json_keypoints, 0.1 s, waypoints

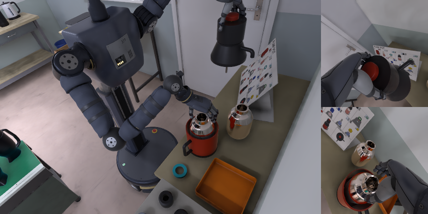R 498 34 224, 0 0 -100, 86 51 0, 73, tips 15 2 125, 21 91 126, 4 90 125, -12 91 122, -27 94 108. L 470 325 505, 0 0 -100, -33 -94 0, 96, tips 15 8 123, 21 -114 118, 4 -112 123, -13 -108 121, -29 -106 101. Camera 785 -454 860, -53 48 -70, 77 61 -17
{"right": {"points": [497.4, 33.7, 344.4, 457.8, 10.1, 224.2, 537.5, 58.0, 224.6], "thumb": [15.0, 2.5, 124.8], "index": [21.1, 90.7, 125.5], "middle": [4.0, 90.3, 125.3], "ring": [-12.4, 90.6, 121.6], "little": [-27.5, 93.8, 107.5]}, "left": {"points": [470.1, 324.8, 624.7, 451.1, 270.0, 504.7, 489.6, 379.5, 504.7], "thumb": [14.8, 8.3, 123.3], "index": [21.0, -113.8, 118.4], "middle": [3.7, -112.1, 123.2], "ring": [-12.9, -107.9, 121.2], "little": [-28.6, -106.4, 100.9]}}

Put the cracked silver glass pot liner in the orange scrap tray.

{"right": {"points": [497.4, 34.4, 330.8, 460.1, 11.5, 210.9, 534.7, 56.3, 210.8], "thumb": [15.0, 3.5, 124.8], "index": [21.1, 89.7, 125.6], "middle": [4.0, 88.2, 125.3], "ring": [-12.4, 90.0, 121.7], "little": [-27.5, 91.7, 108.1]}, "left": {"points": [469.3, 324.2, 625.7, 451.8, 271.2, 505.9, 487.7, 376.2, 505.6], "thumb": [14.6, -41.7, 121.3], "index": [19.1, -85.0, 124.3], "middle": [4.7, -85.3, 125.6], "ring": [-11.9, -104.6, 122.1], "little": [-28.5, -106.4, 100.9]}}
